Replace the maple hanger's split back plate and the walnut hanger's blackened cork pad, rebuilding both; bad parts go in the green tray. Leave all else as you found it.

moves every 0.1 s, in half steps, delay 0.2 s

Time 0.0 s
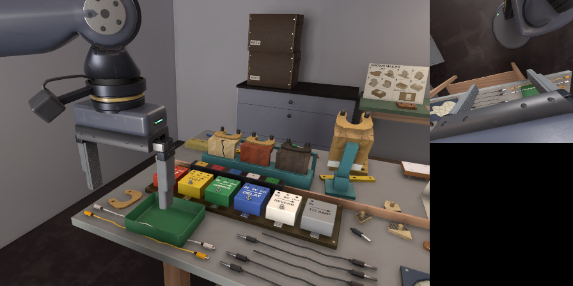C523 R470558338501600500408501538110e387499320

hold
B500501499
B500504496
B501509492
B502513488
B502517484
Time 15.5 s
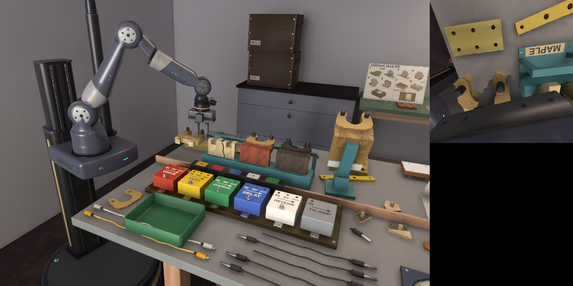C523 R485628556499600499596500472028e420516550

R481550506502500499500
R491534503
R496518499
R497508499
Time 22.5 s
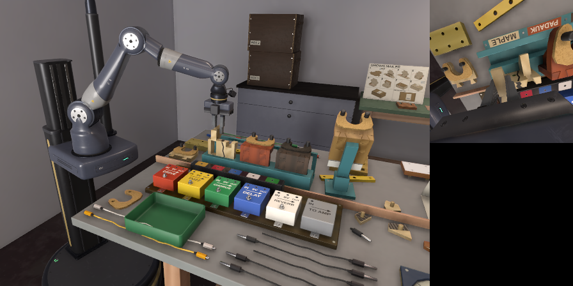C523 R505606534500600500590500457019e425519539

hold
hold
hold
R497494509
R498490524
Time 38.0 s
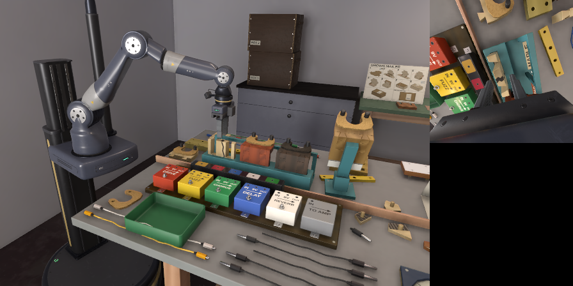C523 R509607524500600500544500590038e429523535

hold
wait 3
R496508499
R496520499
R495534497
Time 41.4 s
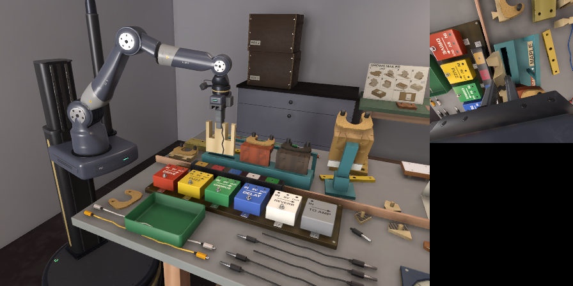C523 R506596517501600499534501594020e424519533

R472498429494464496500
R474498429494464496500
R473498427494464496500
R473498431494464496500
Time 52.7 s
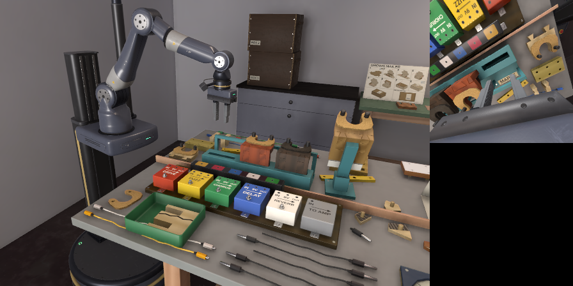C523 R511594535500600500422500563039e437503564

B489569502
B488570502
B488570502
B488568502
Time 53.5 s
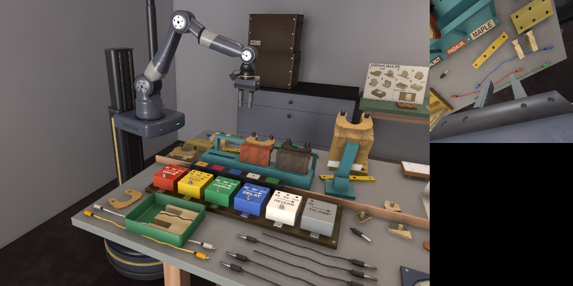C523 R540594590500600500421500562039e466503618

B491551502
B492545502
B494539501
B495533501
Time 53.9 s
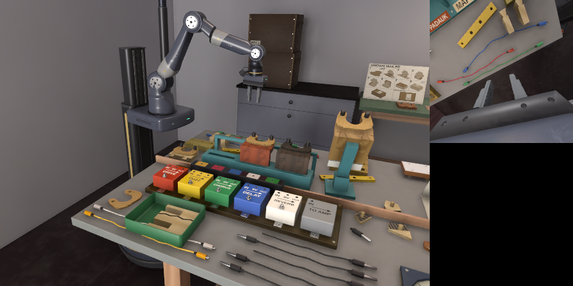C523 R550594609500600500421500561039e475503634

B496526501
B496518501
B498510500
hold
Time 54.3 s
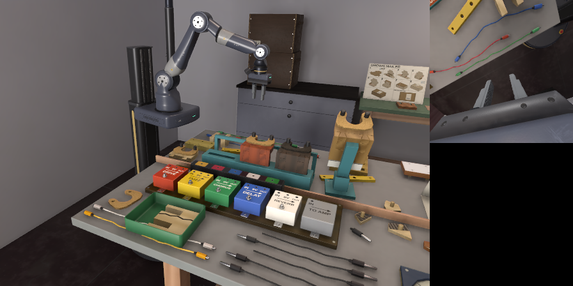C523 R557594623500600500421500561039e483503649

B500503495
B499506488
B499510481
B499514473
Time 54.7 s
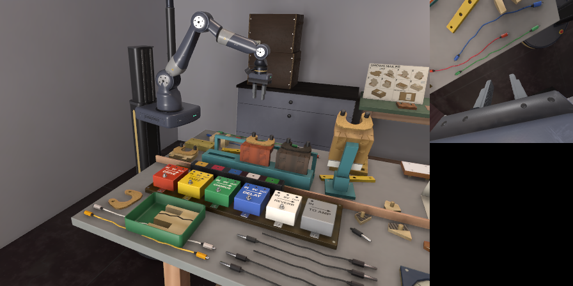C523 R557594622500600500422500562039e484503650

B499518466
B499522460
B499525454
B498528448
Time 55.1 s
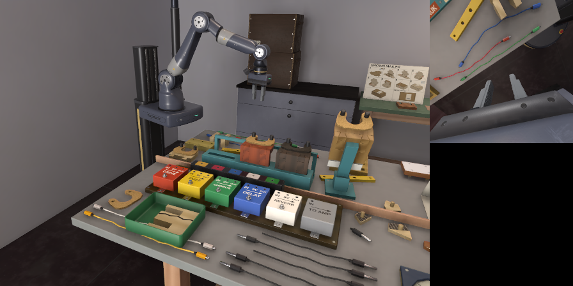C523 R555594615500600500428500570039e485503651

B498531442
B499534436
B499536431
B499538427
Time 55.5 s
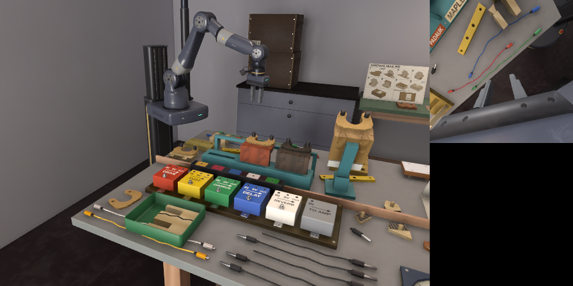C523 R551594604500600500442500581039e488503651

B499540424
B499541423
B499543419
B499543419
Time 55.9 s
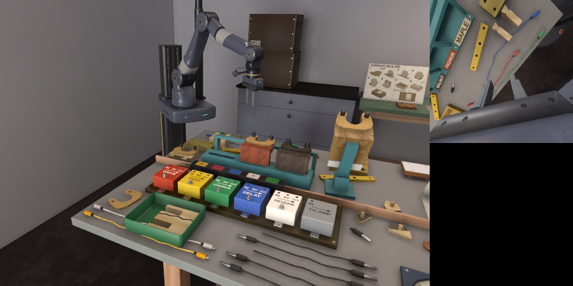C523 R541594590500600500462500592039e491503650

B499544418
B499545415
B499544416
B499542420
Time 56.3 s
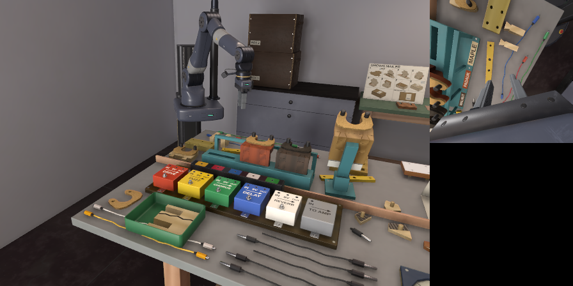C523 R530594579500600500483500599039e493503650

B500543420
B499542422
B499540426
B499537430
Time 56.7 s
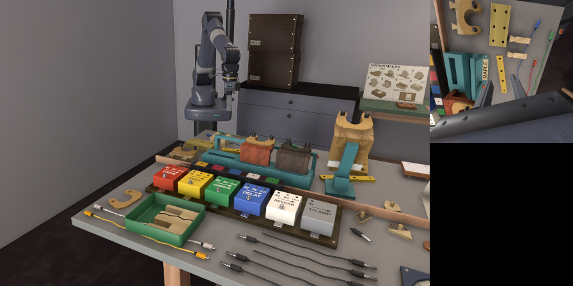C523 R513594570500600500511500599039e497503647

B499534435
B499532438
B499530443
B498526451
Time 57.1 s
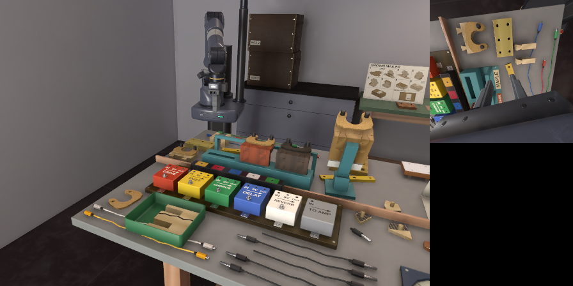C523 R498594566500600500531500595039e499503645

B498523457
B499520463
B499516469
B499512476
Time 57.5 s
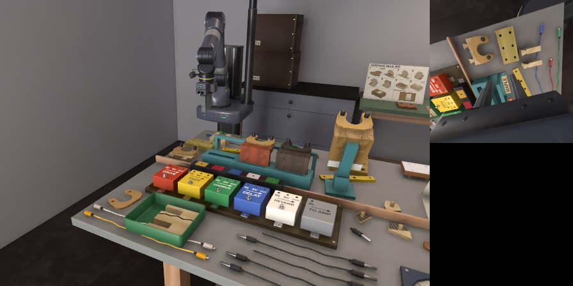C523 R490594566500600500542500591039e500503644

B499508484
B500504493
B500505498
B501515500
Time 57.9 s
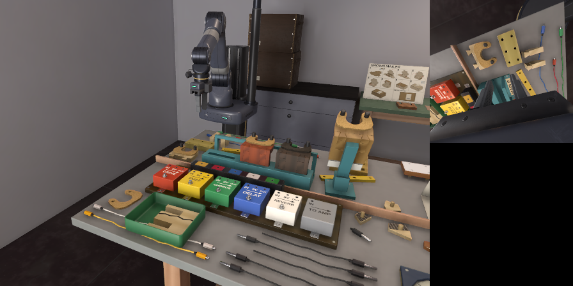C523 R485594566500600500548500588039e500503643

B502530500
B502543501
B503552501
B503555500
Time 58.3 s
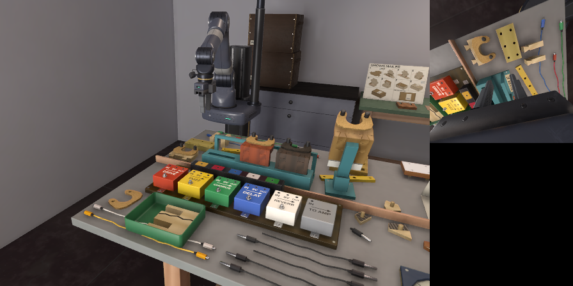C523 R492594561500600500548500588039e505503640

B503553500
B502547500
B502536500
B501521500
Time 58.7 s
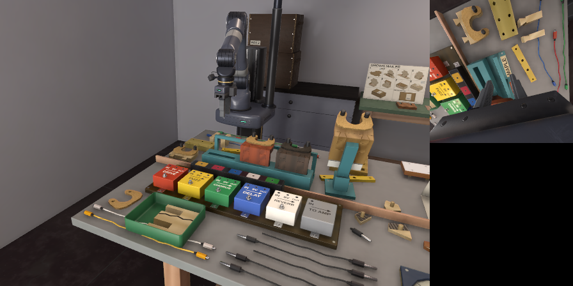C523 R515594547500600500548500588039e530503625

hold
B500501500
hold
B500503500
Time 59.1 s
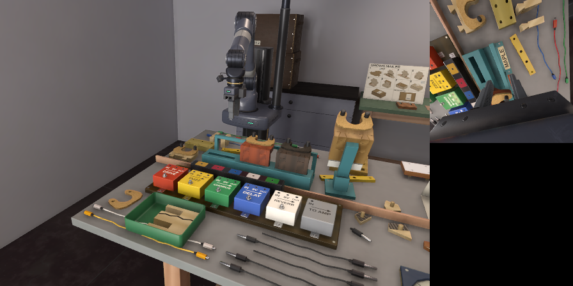C523 R519594545500600500548500588039e534503622

B500504501
B501505500
B501505500
B500506500
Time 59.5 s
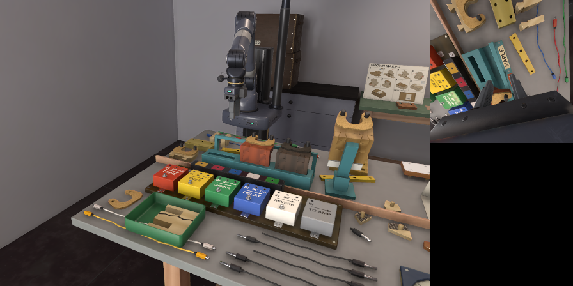C523 R521594544500600500548500588039e536503621

B500507500
B500508500
B501508500
B501508500
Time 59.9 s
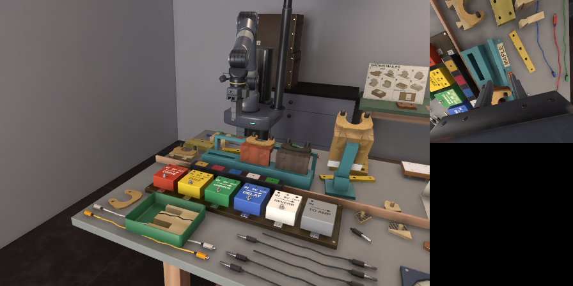C523 R523594542500600500548500588039e538503620

B501509500
B500510500
B500510500
B500510500
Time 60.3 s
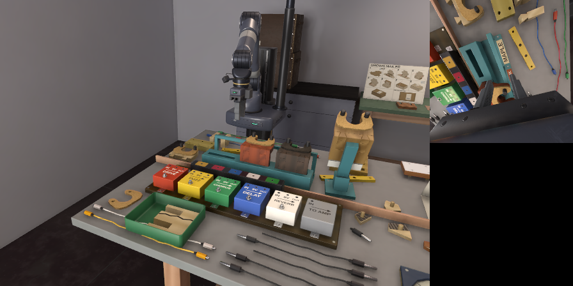C523 R526594540500600500548500588039e542503618

B501510500
B501511500
B501511500
B500511500
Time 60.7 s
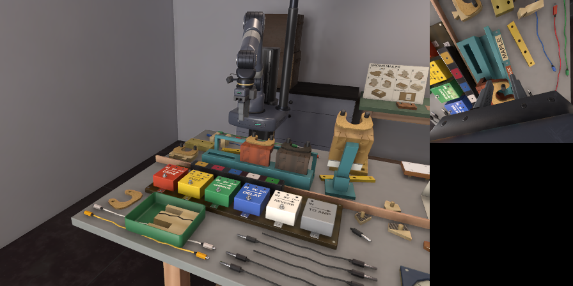C523 R530594538500600500548500588039e546503615

B500510500
B501510500
B501510500
B500510500
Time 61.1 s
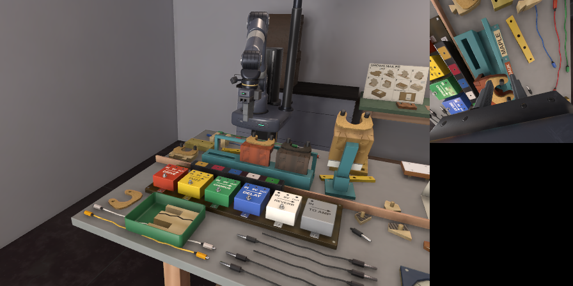C523 R534594536500600500548500588039e549503613

B500509500
B501509500
B501508501
B500508501
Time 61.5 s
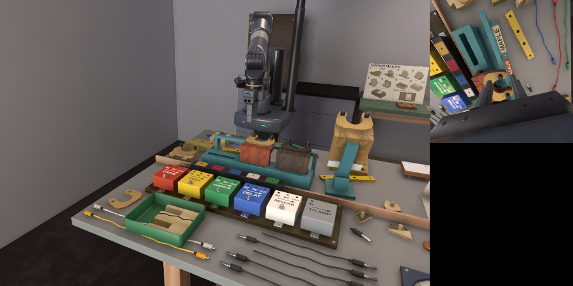C523 R538594534500600500548500588039e552503611

B500507500
B500506499
B500505500
B500505500
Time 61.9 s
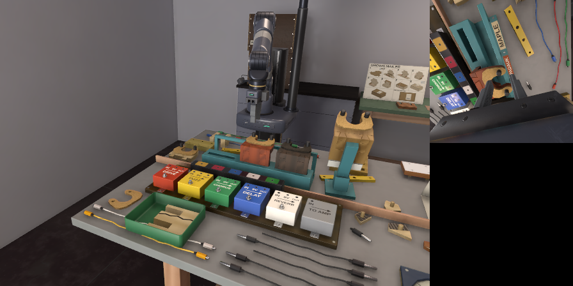C523 R541594532500600500548500588039e556503609

B501504500
hold
B500501500
hold
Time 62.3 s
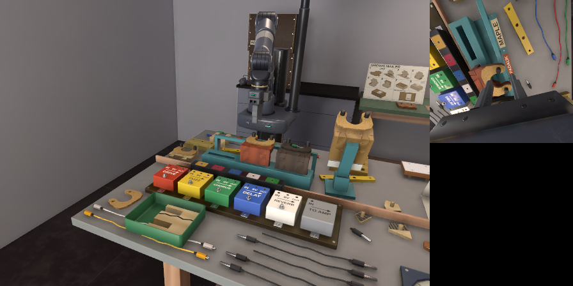C523 R542594531500600500548500588039e557503608

hold
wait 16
R512500504
R528502508
R551504514
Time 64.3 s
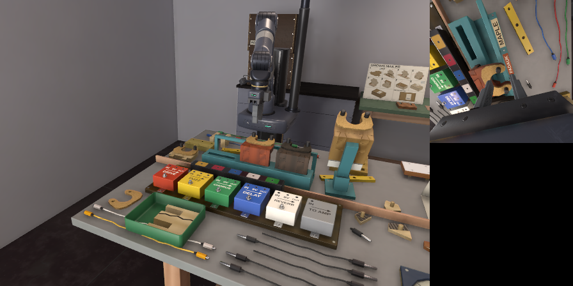C523 R542594531500600500548500588039e557503608

R573508517
R589510521500498500500
R596510522
R601512523
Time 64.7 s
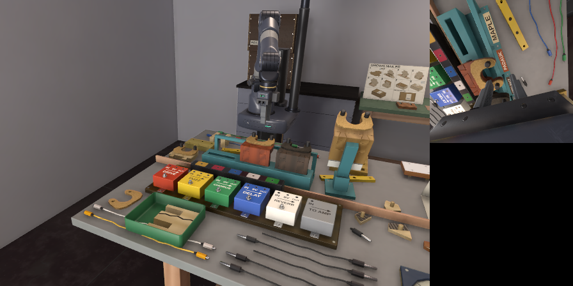C523 R555595533500600500547500588039e564501611

R598512522500498500500
R598510522
R598510522
R601512523
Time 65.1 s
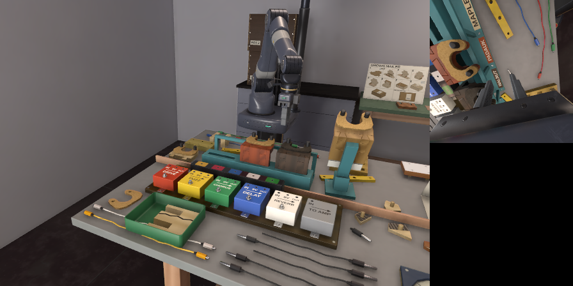C523 R575598537499600500546500589039e570500612

R598512522499498498500
R598512522
R596510522
R598510522
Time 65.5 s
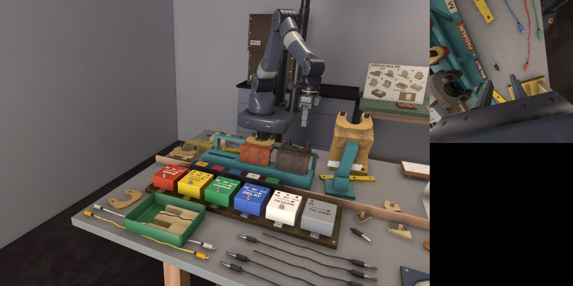C523 R597601542499600500546501589039e579500613

R600512521502498499500
R598512522
R600510521499498498500
R598510522
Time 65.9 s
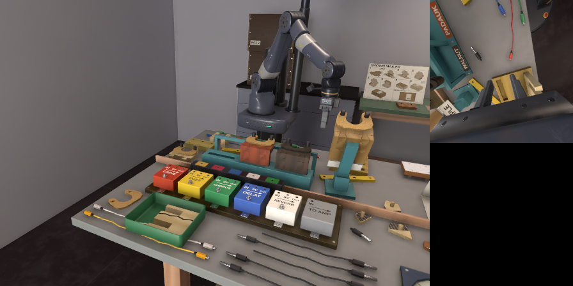C523 R622604546499600500545500589039e591504613

R591512520
R580508517500498500500
R566506516
R544504511
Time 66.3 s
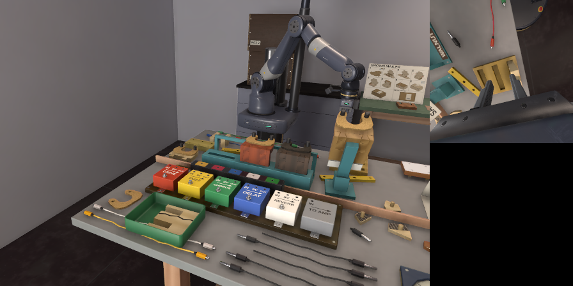C523 R641606550500600500544500590039e599507612

R525502506
hold
R503500501
hold
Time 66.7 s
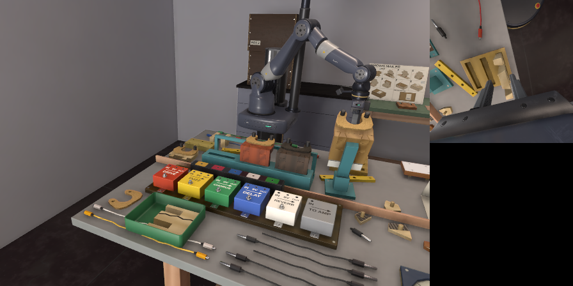C523 R652608553499600500543500590039e605510612

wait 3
R496498501
hold
hold
R498498501
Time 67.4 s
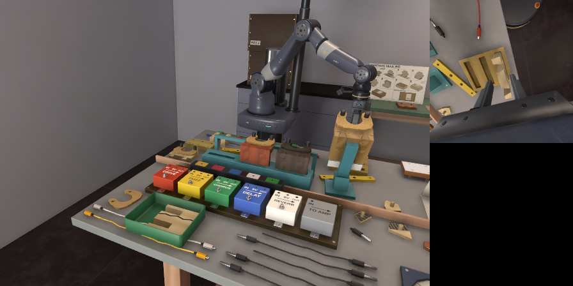C523 R652608552500600500543500590039e605510612

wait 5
R504508501
R509518501500502500500
R509532501
R504540501499502498500
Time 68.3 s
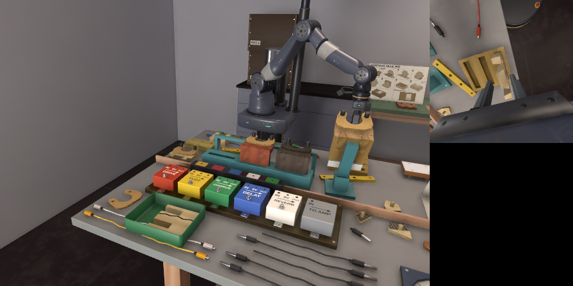C523 R653610552500600500544500590039e606511611

R501534502
R498520501
R498510501
hold
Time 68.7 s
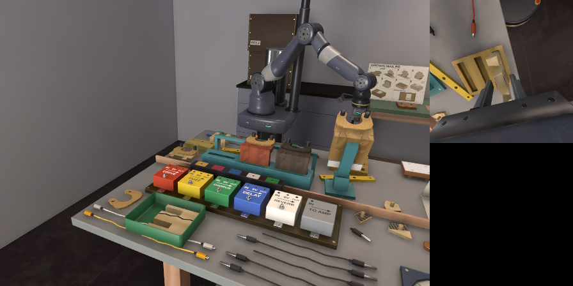C523 R654617552500600500545500589039e608514609

hold
R499498503500500500471
hold
hold
hold
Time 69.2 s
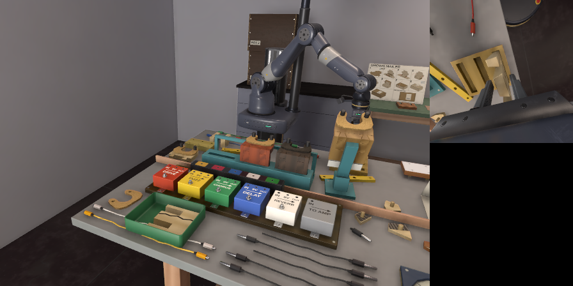C523 R654617552500600500545500589035e608514609

R498498501
hold
hold
hold
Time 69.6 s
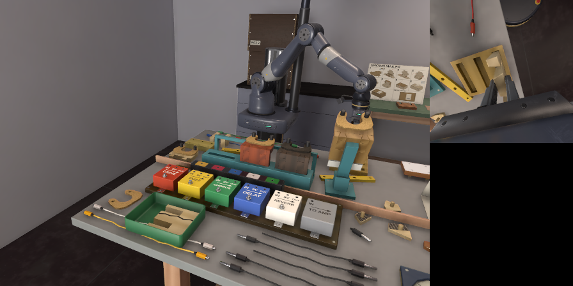C523 R654617552500600500545500589020e608514609

R498484501
R498470501
R492456501
R483448499
R455450492
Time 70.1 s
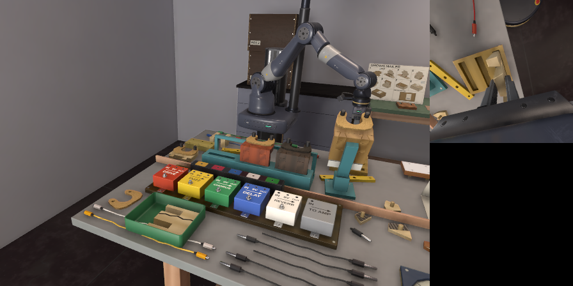C523 R654614552500600500545500589020e607513610

R428460486
R410464484
R403464482
R401466483
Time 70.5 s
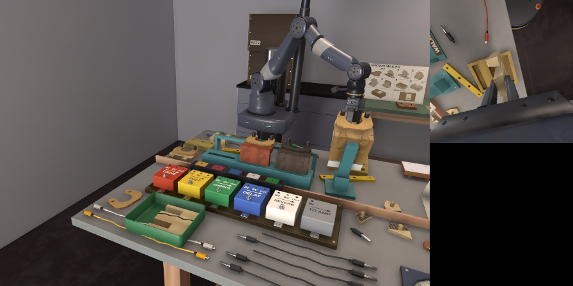C523 R640603549500600500545500589020e597506613

R399466481
R401464481
R403464482
R401466483
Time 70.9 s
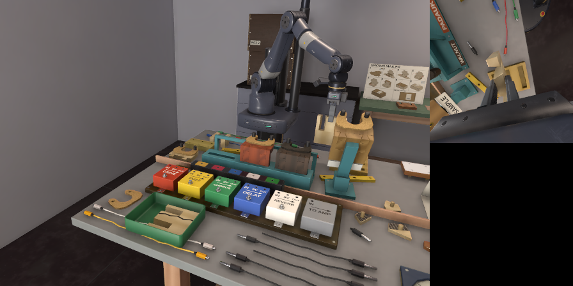C523 R618596545500600500545500589020e586501615

R401466481
R401466483500498500500
R401464483
R401464481
